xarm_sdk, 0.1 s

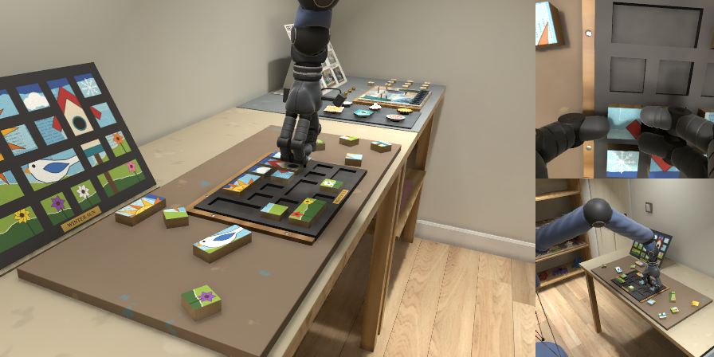R 433 -867 842, 2 1 -100, 49 87 1, 29, tips 0 -27 159, 15 25 160, -15 25 160. Base. Camera 594 104 1190, -8 -92 -38, -100 8 3
arm.set_servo_cartesian([432.7, -866.6, 841.9, 179.2, 0.7, 150.4])
arm.set_gripper_position(162)
arm.move_thumb(0.0, -26.8, 159.0)
arm.move_index(15.2, 24.7, 160.1)
arm.move_middle(-15.2, 24.8, 160.3)
base.move(0.0, 0.0, 0.0)

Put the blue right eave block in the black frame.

arm.set_servo_cartesian([432.8, -866.6, 843.9, 179.2, 0.7, 150.4])
arm.set_gripper_position(183)
arm.move_thumb(0.0, -29.8, 159.0)
arm.move_index(15.2, 26.7, 160.1)
arm.move_middle(-15.2, 26.8, 160.3)
base.move(0.0, 0.1, 0.0)
